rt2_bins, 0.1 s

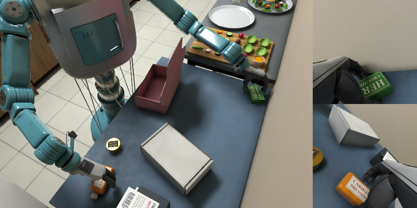R 595 -255 33, 0 0 -100, 78 62 0, 76, tips 15 1 124, 21 92 125, 4 92 125. L 618 510 34, 36 -10 -93, -48 -87 -10, 67, tips 16 -6 124, 21 -88 125, 4 -88 125. Base. Camera 949 -200 790, -55 30 -78, 54 84 -5

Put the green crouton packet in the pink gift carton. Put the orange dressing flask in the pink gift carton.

0 128 128 126 128 128 128 54 128 128 128 128 128 128 128 128 128 128 128 126 128 128 128 77 128 128 128 128 128 128 128 128 128 128 128 128
